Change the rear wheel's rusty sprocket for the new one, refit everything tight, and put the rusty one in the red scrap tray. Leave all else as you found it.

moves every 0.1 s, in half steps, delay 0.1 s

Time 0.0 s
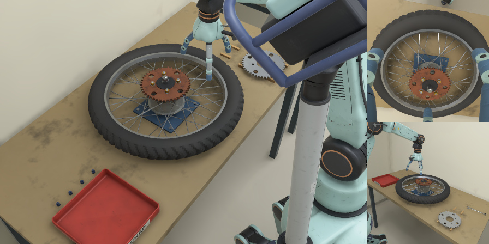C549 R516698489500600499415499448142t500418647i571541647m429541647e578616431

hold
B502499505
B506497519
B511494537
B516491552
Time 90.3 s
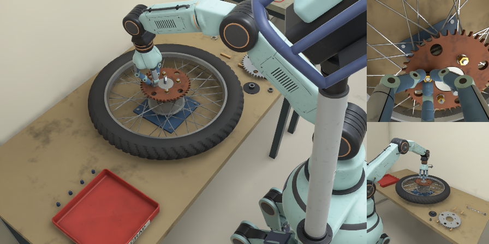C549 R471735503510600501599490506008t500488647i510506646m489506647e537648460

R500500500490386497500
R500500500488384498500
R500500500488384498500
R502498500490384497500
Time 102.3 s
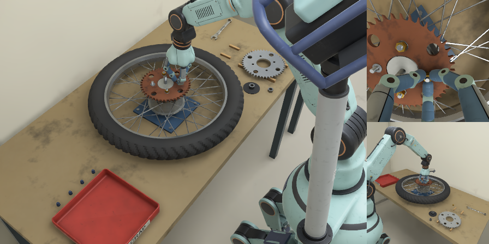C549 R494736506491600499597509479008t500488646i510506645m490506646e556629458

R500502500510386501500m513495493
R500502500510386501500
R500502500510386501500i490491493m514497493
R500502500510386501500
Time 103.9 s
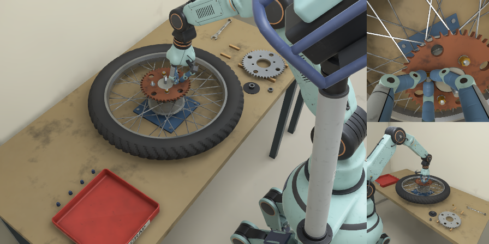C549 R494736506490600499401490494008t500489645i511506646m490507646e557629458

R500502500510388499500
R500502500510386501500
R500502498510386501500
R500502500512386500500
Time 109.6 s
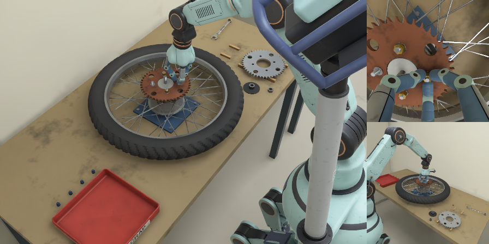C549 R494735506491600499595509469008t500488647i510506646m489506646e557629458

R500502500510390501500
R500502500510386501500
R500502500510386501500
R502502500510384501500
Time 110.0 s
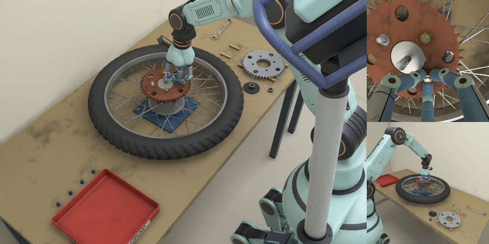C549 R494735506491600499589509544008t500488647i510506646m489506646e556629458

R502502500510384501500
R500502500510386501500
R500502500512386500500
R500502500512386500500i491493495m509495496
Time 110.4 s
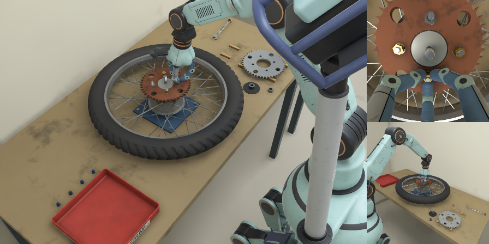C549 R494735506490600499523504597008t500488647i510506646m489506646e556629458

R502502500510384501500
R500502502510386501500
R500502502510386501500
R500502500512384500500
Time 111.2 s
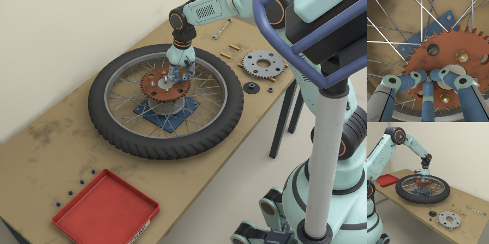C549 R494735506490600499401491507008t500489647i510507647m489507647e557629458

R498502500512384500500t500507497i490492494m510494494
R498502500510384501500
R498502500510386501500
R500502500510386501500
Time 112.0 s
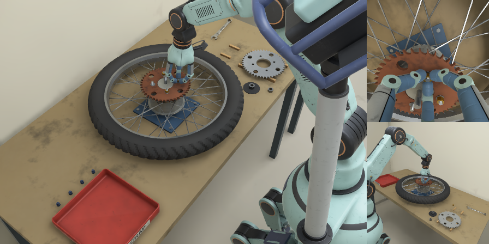C549 R494735506491600499509499400008t500488647i510506646m489506647e557629458

hold
R500502500500500500500
hold
Rt500506497i494495496m508497496
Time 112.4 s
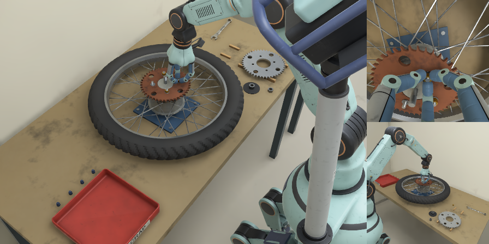C549 R494735506491600499519500402008t500488647i510506646m489506647e557629458

Rt500502499i498498499m503499499
R500498500t500499500i501501500m499500500
R500490500t500497500i503501500m497501500
R498482500500510500500t500495500i504502500m496502500
R498484500496550501500
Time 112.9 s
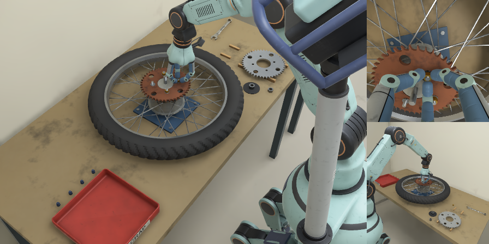C549 R494734506491600498518500402013t500486647i511507646m487507647e557629458

R500494500492592499500m498501500
R500500500490610499500i502501500
R500500500490614499500t500500499
R500500500490612499500
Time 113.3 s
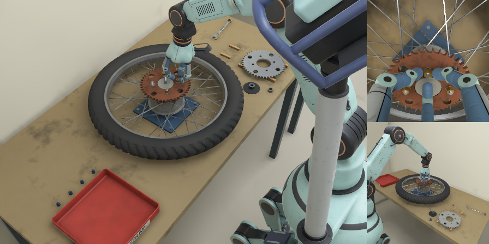C549 R494732506490600499452495412019t500482647i514509646m484508647e557628457

R500500500490612499500m501500500
R500500500488614500500
R500500500488616500500
R500500500490614499500
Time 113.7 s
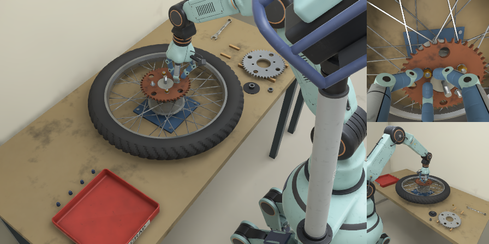C549 R494732506491600499402491480019t500483646i515509646m485508647e557628457

R500500500490614499500
R500500500490614499500
R500500500490616499500
R500500500490614499500
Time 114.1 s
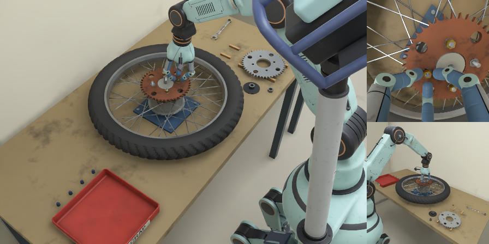C549 R494732506491600499422494562019t500483646i515509646m485508647e557628457

R500500500490614499500
R500500500490616501500
R500500500490614501500
R500500500488614500500
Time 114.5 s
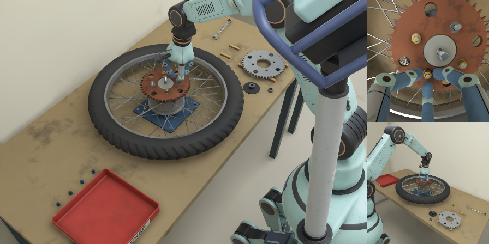C549 R494732506491600499497501600019t500483646i515509646m485508647e557628457

R500502500488616500500
R500500500490614499500
R500500500490614499500
R500500500490614499500
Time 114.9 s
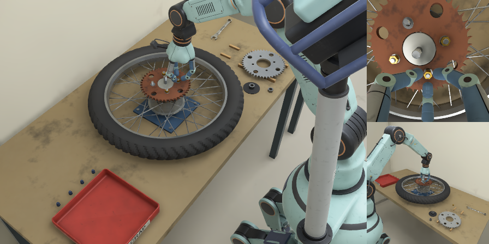C549 R494732506491600499574508567019t500483646i515509646m485508647e557628457

R500500500490616499500
R500500500490614499500
R500502500490606499500
R500508500494568499500
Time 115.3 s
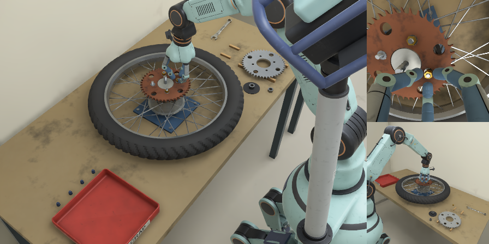C549 R494733506491600499599509487019t500483646i515509646m485508647e557628457

R500514500
R500514500
R500510500
hold
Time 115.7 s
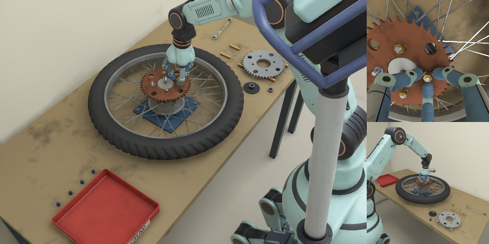C549 R494735506491600499594508467019t500483646i515509646m485508647e557629458

hold
Rt500504501i497498501m505497500
hold
Rt500505500i496498500m505497499
Rt500506500i496497500
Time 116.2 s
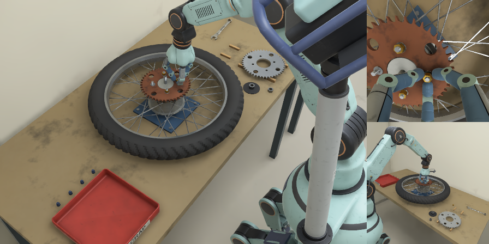C549 R494735506491600499594508467013t500485647i513508647m488507647e556629458

Rt500501499i496497500m501500499
Rt500503498i499499499m503498498
Rt500506496i495497496m508496496
Rt500510496i491495495m512493494
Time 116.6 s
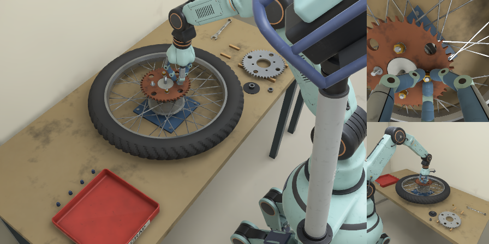C549 R494735506491600499594508467010t500486647i511506647m488506647e556629458

R500502500500492502500t500507497i494497497m508495496
R500500500504452501500
R500500500508410501500i494496497
R500500500510390501500t500507496i493495496m509495495
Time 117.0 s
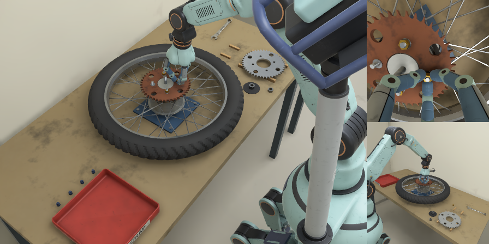C549 R494735506490600499599509492009t500487647i510507646m489505647e557629458

R500500500512386500500t500508496i492494495m510495495
R500500500512386500500m511495495
R500500500510386501500
R500500500510384501500i491494495m510495495
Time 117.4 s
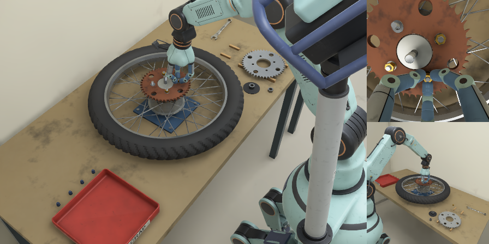C549 R494735506491600499570507571008t500488647i511507646m490506646e557629458

R500500500510386501500
R500500500510386501500
R500500500510384501500
R500500500510386501500
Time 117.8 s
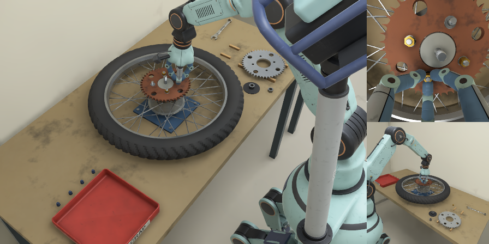C549 R494735506491600499491500600008t500488646i511507646m490506647e557629458

R500500500510386501500
R500500500510386501500
R500500500512384500500
R500500500512384500500
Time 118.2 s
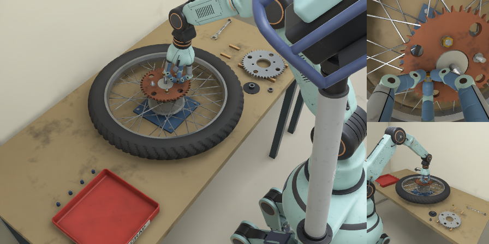C549 R494735506491600499419493558008t500488646i511507646m490506647e557629458

R500500500510386501500
R500500500510386501500
R500500500510384501500
R500500500510386501500
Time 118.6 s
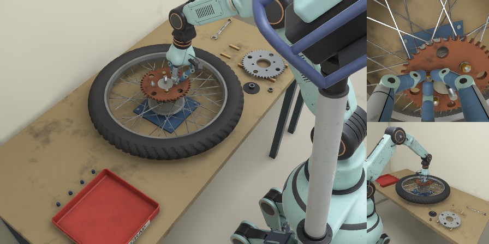C549 R494735506490600499404490474008t500488646i511507646m490506647e557629458

R500500500510386501500
R500500500512386500500
R500500500512386500500
R500500500510386501500
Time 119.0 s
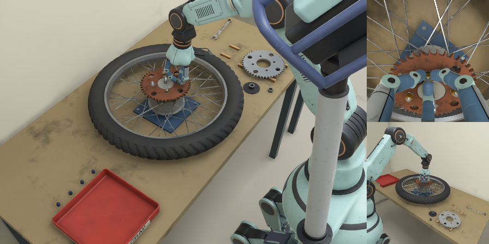C549 R494735506491600499458495409008t500488646i510507646m490506647e557629458

R500500500510394501500
R500500500506432501500
R500500500502476500500
Rt500506498i492495496m509494495
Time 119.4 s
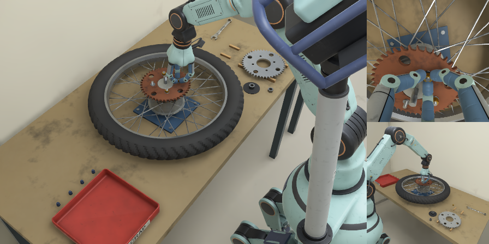C549 R494735506490600499519500402008t500488646i510507646m489506647e557629458

Rt500504498i494495496m508495495
Rt500503499i495496498m506497497
R500500500t500501499i498499499m502499499
R500498500t500499500i501501500m499501500
R500488500t500497500i503502500m498502500
R500480500500508500500t500496500i504502500m497502500
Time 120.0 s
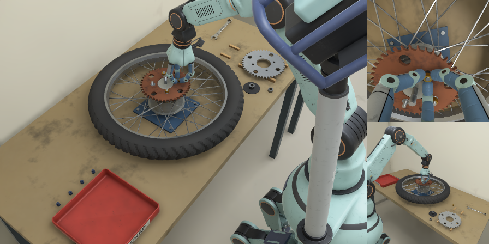C549 R494735506491600499519500402012t500486647i511507646m488507647e557629458

R500486500496548501500
R500496500492592499500m497501500
R500500500490610499500
R500500500488614500500
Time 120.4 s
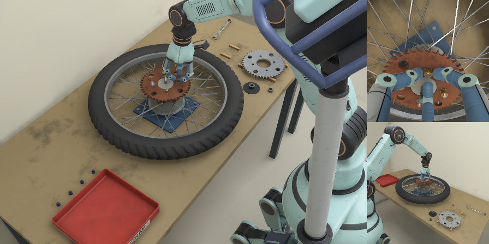C549 R494732506491600499473497404018t500483647i515509646m485508647e557628457

R500500500488614500500
R500500500490616499500
R500500500490614499500
R500500500490614499500
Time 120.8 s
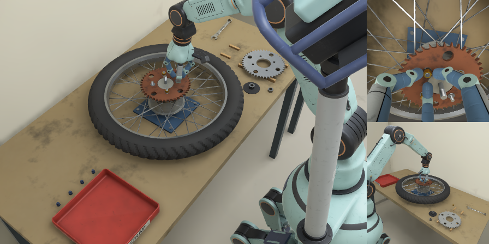C549 R494732506491600499409491459019t500483647i515509647m484509647e557628457

R500502500490614499500
R500500500490614499500
R500500500488614500500
R500500500488614500500
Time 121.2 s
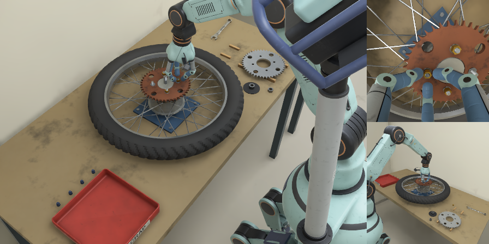C549 R494732506491600499410492543019t500483647i515509647m484509647e557628457

R500500500490616499500
R500500500490616499500
R500500500490616499500
R500500500490614499500
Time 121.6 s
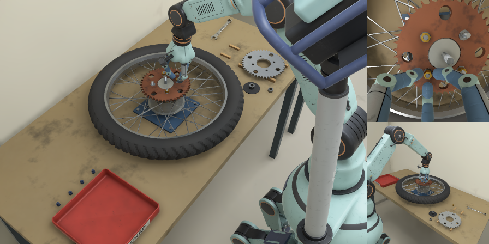C549 R494732506491600498476499597019t500483647i515509647m484509647e557628457

R500500500490614499500
R500500500490614499500
R500500500490612499500
R500500500490614499500
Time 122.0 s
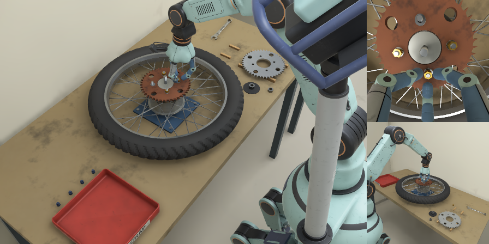C549 R494732506491600498558507581019t500483647i515509647m484509647e557629457

R500500500490614499500
R500500500490614499500
R500500500490614499500
R500502500492606499500
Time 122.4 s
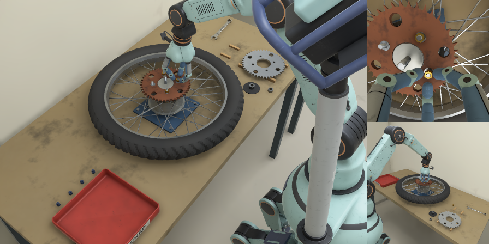C549 R494732506491600498599509507019t500483647i515509647m484509647e557628457

R500508500496568501500
R500514500498524500500
R500514500
R500510500
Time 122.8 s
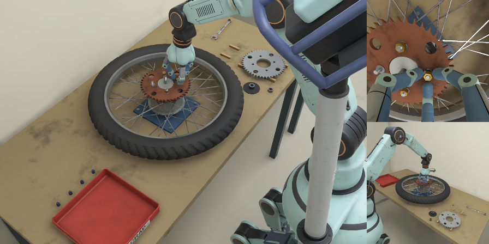C549 R494734506491600499594508467019t500483647i515509647m484509647e557629457

hold
hold
hold
Rt500506499i496497500m506497499
Rt500506499
